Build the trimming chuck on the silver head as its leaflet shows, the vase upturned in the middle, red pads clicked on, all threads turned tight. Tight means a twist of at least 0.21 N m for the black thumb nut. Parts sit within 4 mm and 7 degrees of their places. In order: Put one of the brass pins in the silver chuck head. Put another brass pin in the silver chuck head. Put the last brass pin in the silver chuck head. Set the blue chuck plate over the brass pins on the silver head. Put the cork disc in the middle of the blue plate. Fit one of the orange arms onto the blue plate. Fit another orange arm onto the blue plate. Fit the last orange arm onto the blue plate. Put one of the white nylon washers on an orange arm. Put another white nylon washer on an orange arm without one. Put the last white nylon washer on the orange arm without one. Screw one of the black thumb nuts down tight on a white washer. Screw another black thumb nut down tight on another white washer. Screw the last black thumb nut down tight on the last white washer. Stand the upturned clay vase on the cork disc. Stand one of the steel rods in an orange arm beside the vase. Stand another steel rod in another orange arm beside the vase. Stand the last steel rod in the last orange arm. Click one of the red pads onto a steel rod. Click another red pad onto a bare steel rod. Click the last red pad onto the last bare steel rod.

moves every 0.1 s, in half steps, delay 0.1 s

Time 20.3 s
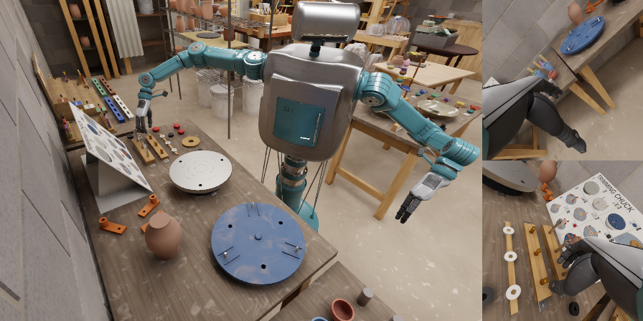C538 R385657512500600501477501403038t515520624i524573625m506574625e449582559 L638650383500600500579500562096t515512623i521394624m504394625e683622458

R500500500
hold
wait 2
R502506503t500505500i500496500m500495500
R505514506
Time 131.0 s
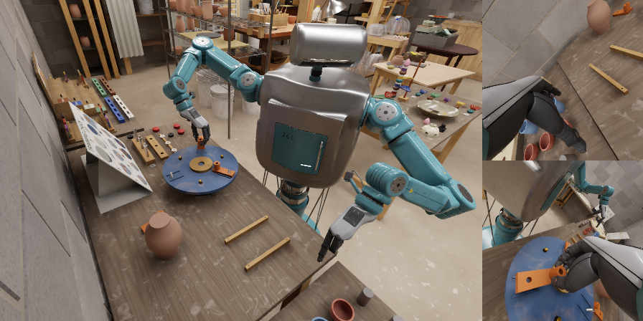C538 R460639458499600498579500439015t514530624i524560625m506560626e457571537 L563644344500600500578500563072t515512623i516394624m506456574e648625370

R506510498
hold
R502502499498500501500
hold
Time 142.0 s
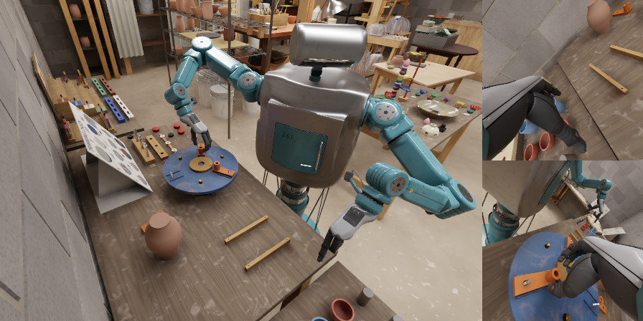C538 R459642458500600498574498432049t515515624i524579625m506579625e457570537 L563644344500600499578500563072t515512623i516394624m506456574e648625370

R489480470500528500500
R487490464500534500500
R488496461500538500500
R488498461500538500500
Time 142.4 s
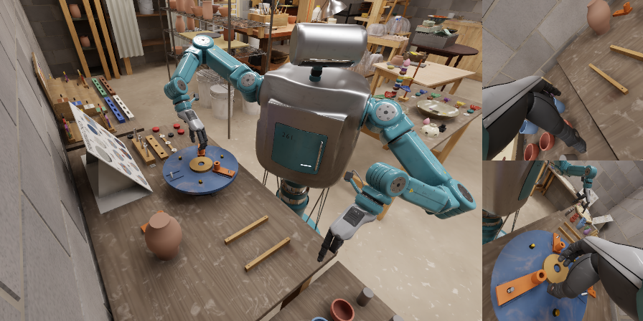C538 R456638452500600498557499418050t515514624i524579625m506579625e456569536 L563644344500600499578500563072t515512623i516394624m506456574e648625370

R488498461500538500500
R486498463500538500500
R488498461500538500500
R488498461500540500500
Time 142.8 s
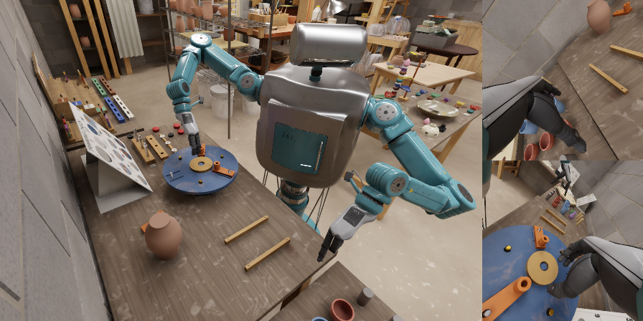C538 R453638444499600499532499405050t515514624i524579625m506579625e454565532 L563644344500600499578500563072t515512623i516394624m506456574e648625370

R485498461500540500500e492462463
R485496461498538501500
R488496461498538501500
R488498461500538500500
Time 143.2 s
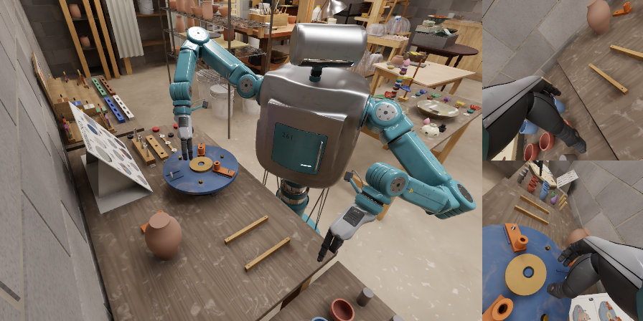C538 R450637435498600499504499400050t515514624i524579625m506579625e453556523 L563644344500600499578500563072t515512623i516394624m506456574e648625370

R488498461499538498500e485480456
R488498461499540498500
R486500463499540498500
R485504461500540500500
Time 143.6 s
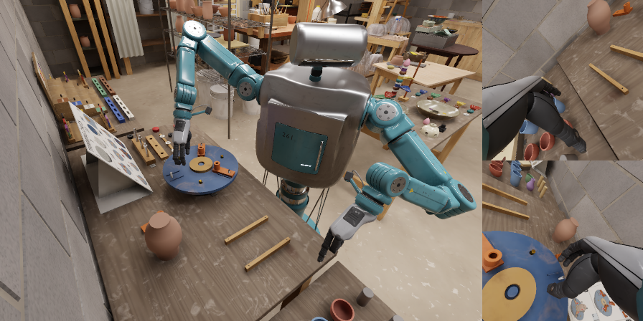C538 R448637427499600500477500403050t515514624i524579625m506579625e448557515 L563644344500600499578500563072t515512623i516394624m506456574e648625370

R483508460498540501500
R485512461498540501500
R486516463498538501500
R486518463500538500500
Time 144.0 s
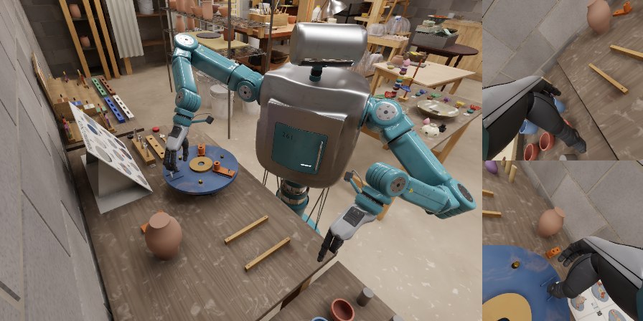C538 R445639419499600500450500413050t515514624i524579625m506579625e441564505 L563644344500600499578500563072t515512623i516394624m506456574e648625370

R486518460500538500500
R489518460499538498500
R488520461497538500500
R486520463498538501500
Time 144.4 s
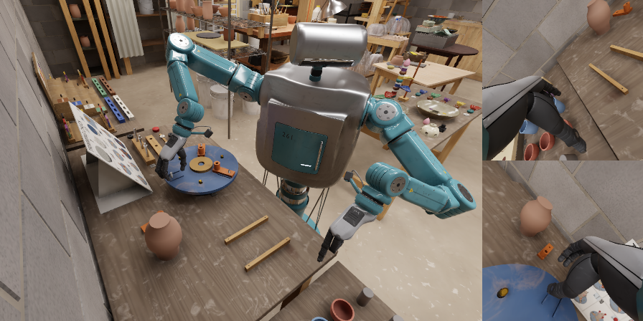C538 R442643411500600501428500431050t515514624i524579625m506579625e440560488 L563644344501600499578500563072t515512623i516394624m506456574e648625370

R486520460500538500500
R488518461500538500500
R488518461500538500500
R488518461498538501500e506520434
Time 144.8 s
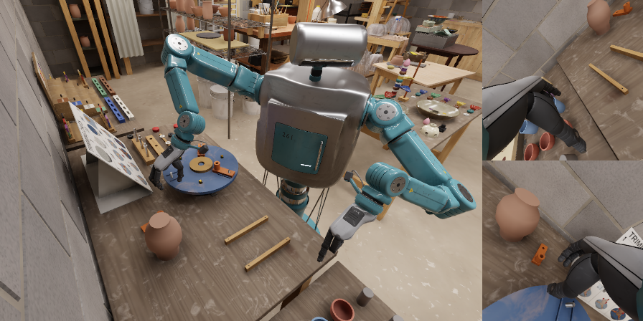C538 R439647403500600501411500453050t515514624i524579625m506579625e442559471 L563644344500600499578500563072t515512623i516394624m506456574e648625370

R488520461498538501500e501534443
R486520463500538500500e502540445
R486520463500536500500e510530444
R487522464500534500500
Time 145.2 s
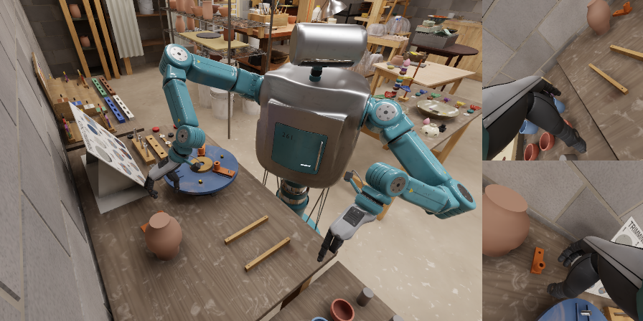C538 R436651395500600501402500480050t515514624i524579625m506579625e444566458 L563644344500600499578500563072t515512623i516394624m506456574e648625370

R489522470498530501500
R493524478498524501500
R494520487500514500500
R497514492500506500500
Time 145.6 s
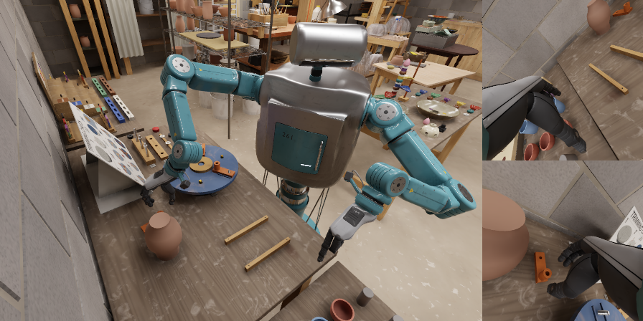C538 R434656389500600501400500500050t515514624i524579625m506579625e447570449 L563644344500600499578500563072t515512623i516394624m506456574e648625370

hold
hold
hold
R497508500499502498500t500506500i500495500m500495500
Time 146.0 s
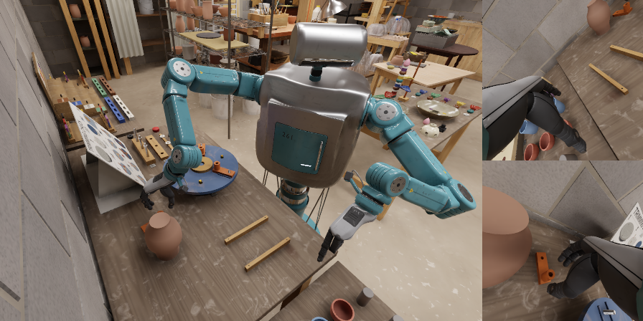C538 R434657388500600501400500502050t515514624i524579625m506579625e447571449 L563644344500600499578500563072t515512623i516394624m506456574e648625370

R493516498
R492526496500504500500i500495500m500495500e495526497
R492534496498504501500t500504500i500496500m500495500e495532494
R493540498t500504500i500496500m500495500e497532492
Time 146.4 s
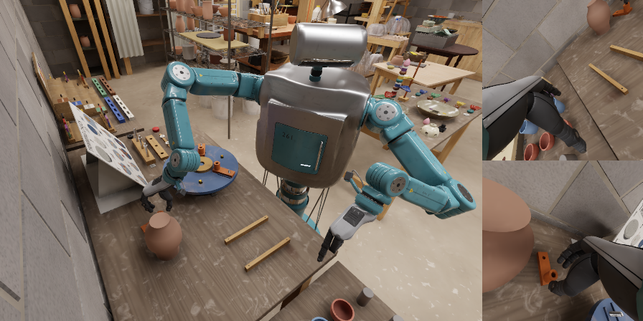C538 R432662388500600500400500504038t515520624i524573625m506573625e446575448 L563644344500600500578500563072t515512623i516394624m506456574e648625370

R496536498500502500500t500504500i500496500m500495500e498528494
R500528500t500504500i500496500m500495500e498524497
R500518500t500504500i500496500m500495500
Rt500504500i500496500m500495500
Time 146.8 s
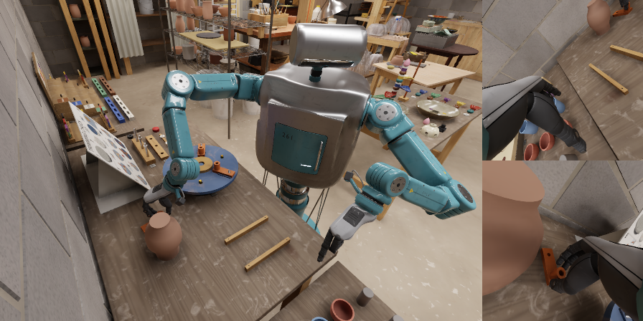C538 R432668388500600500400500505027t515525624i524568625m506566625e446580447 L563644344500600499578500563072t515512623i516394624m506456574e648625370

R500502500t500505500i500496500m500495500
Rt500505500i500496500m500495500
Rt500502500i500496500m500498500
Rt500499500i500496500m500501500
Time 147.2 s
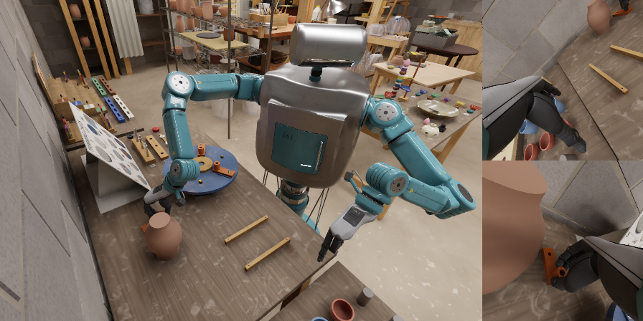C538 R432669388500600500400500505020t515528625i524563625m506563626e446580446 L563644344500600499578500563072t515512623i516394624m506456574e648625370

Ri500496500
Ri500496500
Ri500495500
Ri500497500
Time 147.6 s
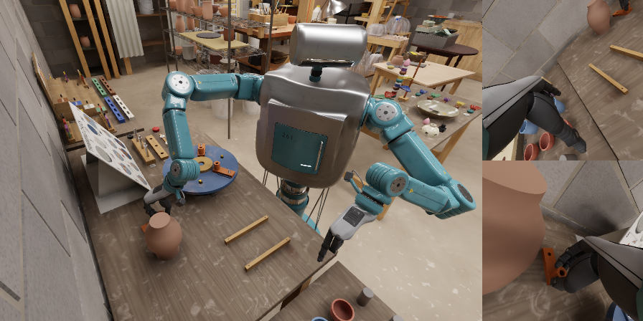C538 R432669388500600500400500505020t515527625i524559626m506564626e446580446 L563644344500600500578500563072t515512623i516394624m506456574e648625370

Rt501509498i499498499m500496499
Rt501514496i499497498m500494497
Rt501513497m500495498
Rt501513497i499494498m500494498
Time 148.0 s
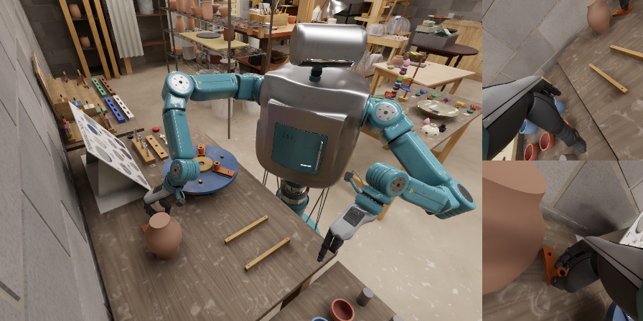C538 R432669388500600500400500505016t516530624i524559625m506563625e446580446 L563644344500600500578500563072t515512623i516394624m506456574e648625370

Rt501515496i498493497m500493497
Ri498492498m500492497
Rt502515496
hold
Rt501515495i499493497
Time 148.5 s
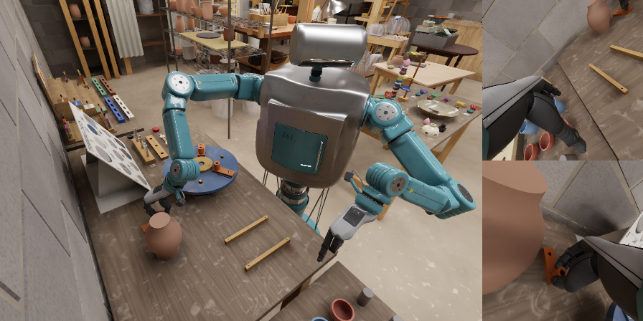C538 R432669388500600500400500505015t516530624i523558625m506563625e446580446 L563644344500600499578500563072t515512623i516394624m506456574e648625370

hold
hold
Rt500515496
hold
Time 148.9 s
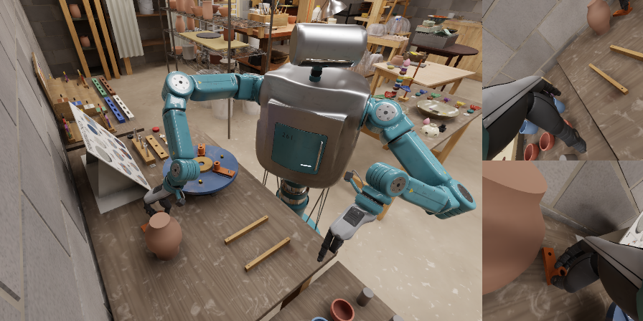C538 R432669388500600500400500505015t516530624i524558625m506563625e446580446 L563644344500600500578500563072t515512623i516394624m506456574e648625370

hold
hold
hold
L511496494500496500500
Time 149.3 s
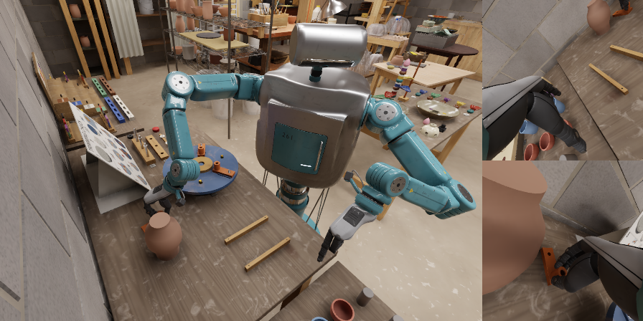C538 R432669388500600500400500505015t515530624i524558625m506563625e446580446 L563644344500600500578500563072t515512623i516394624m506456574e648625370

L524492489500492500500
L547484479500486500500
L566478468500480500500
L583472460500476500500
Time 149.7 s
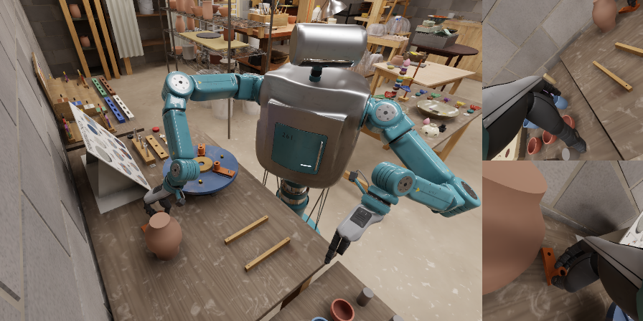C538 R432669388500600500400500505015t515530624i524558625m506563625e446580446 L570642341500600499573500569072t515512623i516394624m506456574e655621373

L595470456500472500500
L598468453500470500500
L595470456500470500500
L578480464502476499500
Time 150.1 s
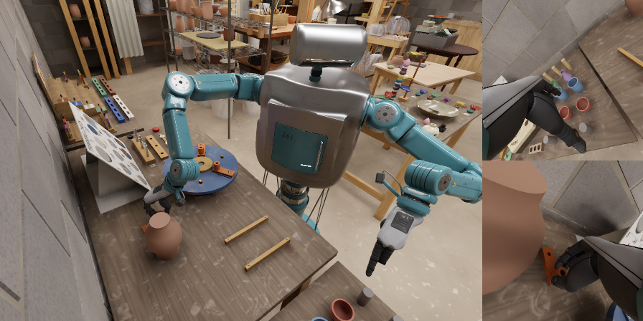C538 R432669388500600500400500505015t515530624i524558625m506563625e446580446 L590636331500600500557500582072t515512623i516394624m506456574e669609380

L559492471502482499500
L536500482500488500500
L519506492
L508504497
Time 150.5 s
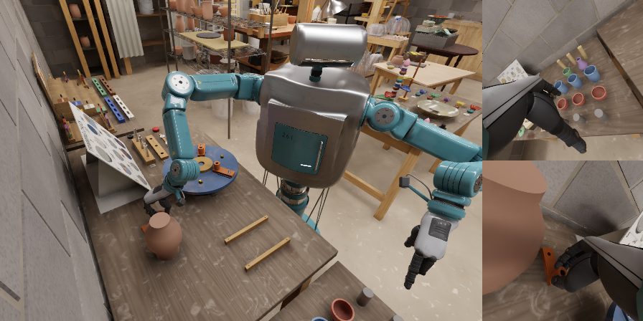C538 R432669388500600500400500505015t515530624i524558625m506563625e446580446 L601634326500600500547500588072t515512623i516394624m506456574e674602384

L502502499
hold
hold
R500488500
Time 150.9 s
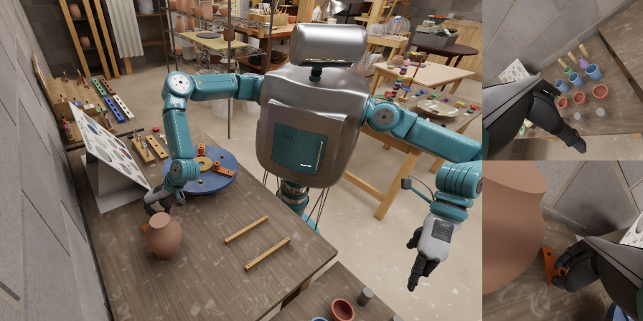C538 R432669388500600500400500505015t515530624i524558625m506563625e446580446 L601635326500600500547500588072t515512623i516394624m506456574e675601384

R500472500
R501446502
R502428506
R506418518
